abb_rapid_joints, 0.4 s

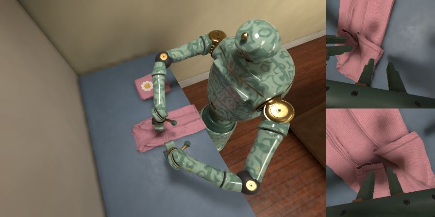R joints 98 8 -108 77 113 -84 120, 534 -11 53, 6 0 -100, 43 90 2, 27. L joints 76 41 -75 91 116 -80 66, 532 133 79, -1 -49 -87, -1 87 -49, 28. Torso joints 273. Base. Camera 625 317 971, -16 -43 -89, -92 39 -2
T_ROB_R: MoveAbsJ [97.9,7.6,-108.0,76.7,112.6,-83.8,120.0], vmax, fine, tool0;
T_ROB_R: g_MoveTo 26.8;
T_ROB_L: MoveAbsJ [76.2,41.4,-75.1,91.0,116.3,-80.5,66.3], vmax, fine, tool0;
T_ROB_L: g_MoveTo 28.1;
Set_torso [273.2];
Set_base [0.0,0.0,0.0];

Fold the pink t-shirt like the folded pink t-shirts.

T_ROB_R: MoveAbsJ [94.4,6.9,-108.6,74.4,109.3,-81.4,118.3], vmax, fine, tool0;
Set_base [-0.1,0.0,0.0];
